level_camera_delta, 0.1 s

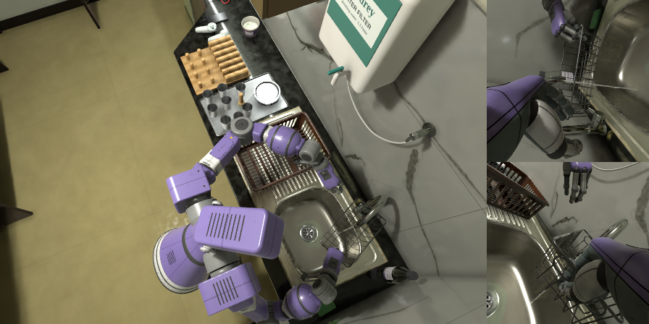R 345 1311 76, 27 94 22, 40 -32 86, 0, tips 19 48 122, 25 54 127, 5 40 120, -10 44 55. L 370 1216 361, 62 78 12, -23 3 97, 40, tips 15 -20 124, 24 -74 126, 6 -74 125, -10 -40 66. Base. Camera 2293, -2 94 35, 100 2 0

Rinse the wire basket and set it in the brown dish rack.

R501499499500499499500t500526486i493475488m500497497r500499501 L500500500500500500499t500500501m500500500r500500500 B500500500
